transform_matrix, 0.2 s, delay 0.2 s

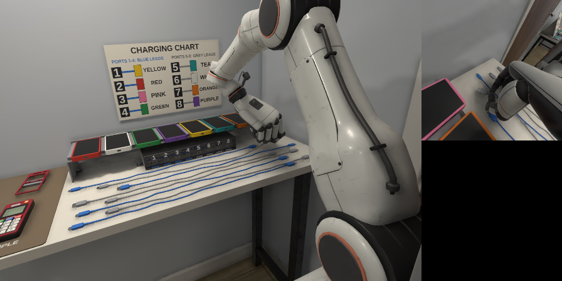R 586 -211 23, 18 -26 -95, -91 -41 -6, 0, tips 25 57 155, 26 74 157, 10 63 90, -14 61 80, -31 59 73. Base. Camera -71 268 343, 87 -34 -36, -39 -92 -7
matrix: 0.378 -0.909 0.176 0.586 -0.874 -0.413 -0.255 -0.211 0.304 -0.057 -0.951 0.023; gripper: 0.000; thumb: 0.025 0.057 0.155; index: 0.026 0.074 0.157; middle: 0.010 0.063 0.090; ring: -0.014 0.061 0.080; little: -0.031 0.059 0.073
base: 0.000 0.000 0.000

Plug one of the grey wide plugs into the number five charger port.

matrix: 0.626 -0.740 0.245 0.576 -0.729 -0.667 -0.153 -0.200 0.277 -0.083 -0.957 0.033; thumb: 0.027 0.071 0.148; index: 0.030 0.060 0.149; ring: -0.014 0.061 0.079; little: -0.030 0.059 0.073
